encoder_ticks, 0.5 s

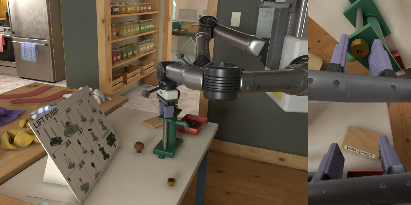R joints 112 41 -126 134 39 -86 -59, 494 -213 213, 75 -25 -62, -32 -95 0, 57. L joints 94 30 -99 98 92 -83 -88, 533 109 178, 1 1 -100, 41 -91 0, 35. Torso joints 304. Base. Camera 534 1226 617, 4 -94 -33, -100 -5 3
3319,2509,615,3570,2488,1066,1379,57,3117,2389,924,3163,3094,1105,1045,35,304,0,0,2048

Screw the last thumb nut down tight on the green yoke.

3319,2509,615,3570,2487,1066,1379,57,3123,2390,914,3164,3099,1116,1824,35,304,0,0,2048
